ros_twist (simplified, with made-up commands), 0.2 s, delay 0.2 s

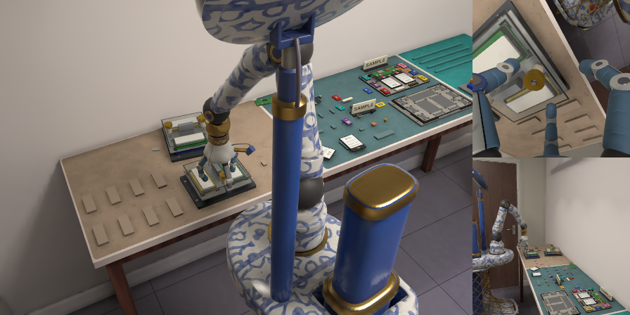R 358 49 94, 0 0 -100, -34 94 0, 86, tips 0 -54 147, 43 24 147, -43 25 147. Base. Camera -546 563 1046, 65 -41 -64, -56 -83 -4

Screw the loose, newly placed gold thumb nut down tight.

twist: {linear: {x: 0.001, y: -0.002, z: 0.012}, angular: {x: 0.00, y: 0.00, z: 0.11}}
gripper: {position: 0.083}
thumb: {thumb_x: 0.000, thumb_y: 0.007, thumb_z: 0.000}
index: {index_x: -0.008, index_y: -0.004, index_z: -0.002}
middle: {middle_x: 0.000, middle_y: 0.000, middle_z: 0.000}
cmd_vel: {linear: {x: 0.000, y: 0.000}, angular: {z: 0.00}}
